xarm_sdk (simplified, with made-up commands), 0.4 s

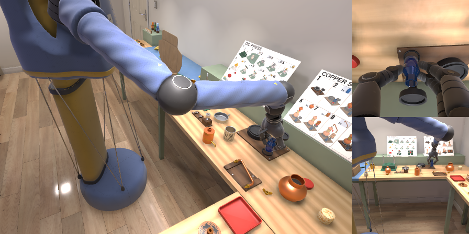R 988 -349 74, 30 14 -94, -39 92 1, 33, tips 0 -28 176, 15 27 178, -15 27 178. Base. Camera 487 -1093 765, 1 81 -59, 100 2 4
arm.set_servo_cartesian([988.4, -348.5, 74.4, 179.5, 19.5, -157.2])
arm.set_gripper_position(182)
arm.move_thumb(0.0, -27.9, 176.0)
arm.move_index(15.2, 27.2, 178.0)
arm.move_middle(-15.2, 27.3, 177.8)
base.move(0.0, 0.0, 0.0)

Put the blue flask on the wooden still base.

arm.set_servo_cartesian([987.4, -349.1, 65.1, 179.5, 19.5, -157.2])
arm.set_gripper_position(100)
arm.move_thumb(0.0, -13.5, 171.3)
arm.move_index(15.2, 15.4, 174.8)
arm.move_middle(-15.2, 15.5, 174.8)
